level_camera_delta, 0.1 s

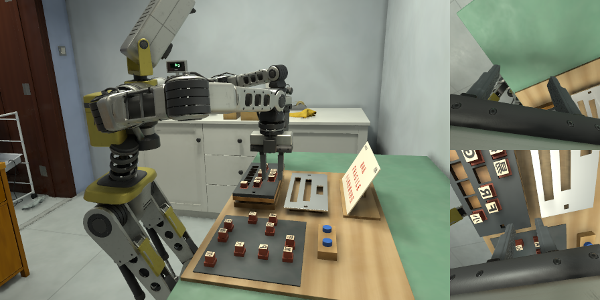R 117 336 895, 0 100 0, 96 0 -27, 33. L 198 295 1336, 0 100 0, 56 0 -83, 80. Base. Camera 448, -1 28 96, 100 5 0

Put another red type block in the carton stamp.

R494509443500500500501 L500500500 B500500500
